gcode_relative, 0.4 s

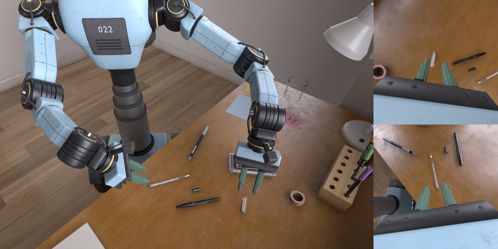R 516 123 71, -14 60 -79, 97 24 0, 30. L 575 418 74, 45 -18 -88, -35 -94 2, 30. Camera 902 221 653, -71 5 -70, 6 100 1

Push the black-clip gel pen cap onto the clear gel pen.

T1 G91 G1 X-1.5 Y6.2 Z-4.4 A0.0 B0.0 C0.2 S30.4
T2 G91 G1 X4.5 Y-0.8 Z-6.0 A-0.2 B0.0 C0.2 S29.6
